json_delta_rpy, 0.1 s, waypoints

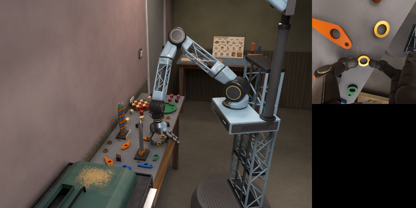R 554 2 12, -3 0 -100, -100 0 3, 26, tips 0 -27 158, 30 122 159, 0 23 160, -30 125 157. Base. Camera 708 1483 1017, -8 -90 -43, -99 10 -2

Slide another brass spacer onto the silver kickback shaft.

{"arm": {"position": {"x": -0.6, "y": -0.1, "z": 0.7}, "rotation": {"roll": -0.1, "pitch": -0.1, "yaw": -0.5}, "grip": 0.07, "thumb": {"thumb_x": 0.0, "thumb_y": 1.2, "thumb_z": -0.5}, "index": {"index_x": 0.0, "index_y": 3.0, "index_z": -2.5}, "middle": {"middle_x": 0.0, "middle_y": -3.0, "middle_z": -0.4}, "ring": {"ring_x": 0.0, "ring_y": 0.2, "ring_z": -0.1}}, "base": {"forward": 0.4, "left": 0.0, "turn_left": 0.0}}
